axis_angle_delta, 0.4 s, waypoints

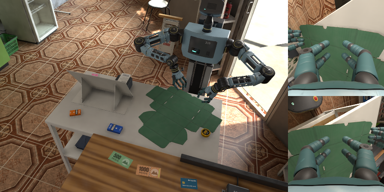R 338 -56 919, 13 48 -87, 23 84 50, 30, tips 19 -23 131, 19 23 131, -19 23 131, -19 -23 131. L 386 113 920, -13 -48 -87, 22 84 -50, 30, tips 19 23 131, 19 -23 131, -19 -23 131, -19 23 131. Base. Camera 1630 185 2022, -67 -28 -68, -41 91 2

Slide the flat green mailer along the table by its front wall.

right position: 0.1 0.0 -4.7; rotation: -0.04 -0.10 0.99 0.5; thumb: 0.0 0.0 0.0; index: 0.0 0.0 0.0; middle: 0.0 0.0 0.0; ring: 0.0 0.0 0.0
left position: 0.0 0.0 -4.7; rotation: 0.40 0.61 0.69 0.6; gripper: 3.0; thumb: 0.0 0.0 0.0; index: 0.0 0.0 0.0; middle: 0.0 0.0 0.0; ring: 0.0 0.0 0.0
base: 0.0 0.0 0.0
